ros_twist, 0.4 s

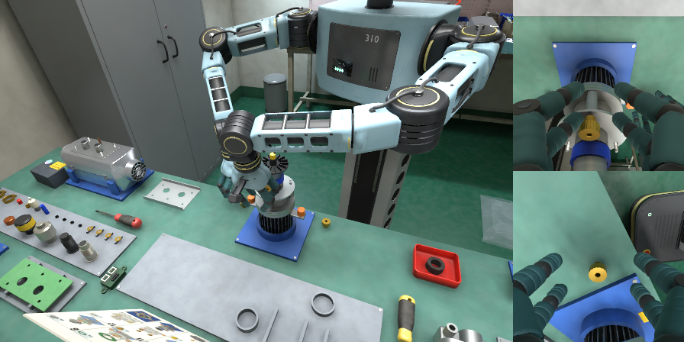R 425 -185 56, 1 8 -100, -99 10 0, 70, tips 19 -44 131, 19 43 131, -19 43 131, -19 -43 131. L 498 3 192, -20 -8 -98, 40 -91 0, 29, tips 18 23 131, 19 -22 131, -19 -25 131, -19 23 131. Base. Camera 825 423 693, -49 -62 -61, -75 66 -8

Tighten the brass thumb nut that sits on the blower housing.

right_twist: {linear: {x: 0.002, y: 0.001, z: -0.001}, angular: {x: 0.00, y: 0.00, z: 0.00}}
right_gripper: {position: 0.070}
right_thumb: {thumb_x: 0.000, thumb_y: 0.000, thumb_z: 0.000}
right_index: {index_x: 0.000, index_y: 0.000, index_z: 0.000}
right_middle: {middle_x: 0.000, middle_y: 0.000, middle_z: 0.000}
right_ring: {ring_x: 0.000, ring_y: 0.000, ring_z: 0.000}
left_twist: {linear: {x: -0.082, y: -0.031, z: -0.001}, angular: {x: 0.00, y: 0.00, z: 0.00}}
left_gripper: {position: 0.032}
left_thumb: {thumb_x: 0.000, thumb_y: 0.000, thumb_z: 0.000}
left_index: {index_x: 0.000, index_y: 0.000, index_z: 0.000}
left_middle: {middle_x: 0.000, middle_y: 0.004, middle_z: 0.000}
left_ring: {ring_x: 0.000, ring_y: -0.004, ring_z: 0.000}
cmd_vel: {linear: {x: 0.000, y: 0.000}, angular: {z: 0.000}}
